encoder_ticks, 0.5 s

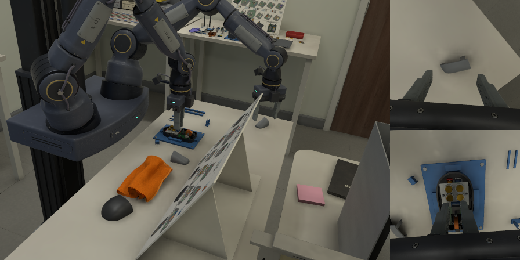R joints -49 47 -10 110 -14 37 52, 344 44 849, 1 -1 -100, -1 100 -1, 18. L joints 5 53 0 67 -23 60 -44, 603 262 847, 1 0 -100, 77 63 0, 73. Torso joints 489. Base. Camera 725 -910 1413, -28 83 -49, 93 36 7
1488,2582,1931,3301,1891,2471,2645,18,2102,2648,2046,2807,1787,2734,1546,73,489,0,0,2048

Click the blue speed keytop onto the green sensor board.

1574,2455,1990,3448,1795,2451,2391,18,2102,2648,2046,2807,1787,2734,1546,73,489,0,0,2048
